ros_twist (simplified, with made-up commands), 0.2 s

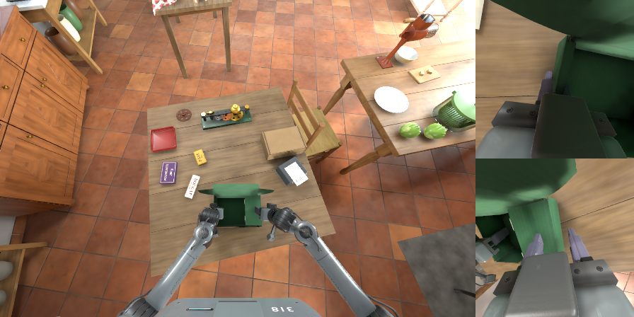R 290 -121 104, 26 26 -93, 1 -96 -27, 52. L 299 117 19, 24 0 -97, 1 -100 0, 13. Base. Head 0 69. Camera 216 0 986, 36 0 -93, 0 -100 0

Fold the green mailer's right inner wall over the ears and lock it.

right_twist: {linear: {x: 0.008, y: 0.105, z: -0.036}, angular: {x: -0.69, y: 0.00, z: 0.00}}
right_gripper: {position: 0.052}
left_twist: {linear: {x: 0.000, y: 0.000, z: 0.000}, angular: {x: 0.00, y: 0.00, z: 0.00}}
left_gripper: {position: 0.004}
cmd_vel: {linear: {x: 0.000, y: 0.000}, angular: {z: 0.00}}
head: {pan: 0.00, tilt: 0.00}
